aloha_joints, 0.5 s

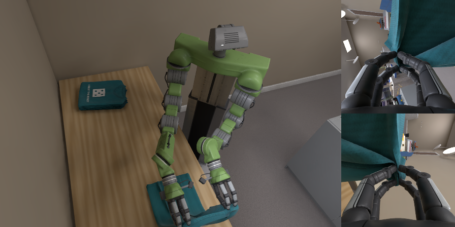R joints -16 46 35 38 51 -66 -13, 806 129 1188, 67 66 -34, 25 24 94, 0, tips 19 -9 146, 18 6 147, -18 5 147, -18 -11 145. L joints -12 4 64 69 -21 -102 66, 658 278 1187, 66 66 -34, -24 -24 -94, 0, tips 18 6 147, 18 -10 148, -18 -3 147, -18 12 145. Torso joints 686. Base. Camera 1102 121 2100, -64 -21 -74, -39 92 8
[-0.209, 0.077, 1.118, 1.200, -0.362, -1.775, 1.160, 0.00, 0.018, 0.006, 0.147, 0.018, -0.010, 0.148, -0.018, -0.003, 0.147, -0.018, 0.012, 0.145, -0.282, 0.797, 0.607, 0.668, 0.884, -1.144, -0.218, 0.00, 0.019, -0.009, 0.146, 0.018, 0.006, 0.147, -0.018, 0.005, 0.147, -0.018, -0.011, 0.145, 0.686, 0.000, 0.000, 0.000]

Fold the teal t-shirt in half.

[-0.225, 0.065, 1.128, 1.216, -0.371, -1.790, 1.164, 0.00, 0.018, -0.022, 0.130, 0.018, 0.030, 0.122, -0.018, 0.031, 0.122, -0.018, -0.023, 0.124, -0.276, 0.763, 0.639, 0.695, 0.893, -1.166, -0.203, 0.00, 0.019, 0.014, 0.132, 0.018, -0.030, 0.122, -0.018, -0.030, 0.122, -0.018, 0.024, 0.124, 0.686, -0.024, -0.024, 0.000]
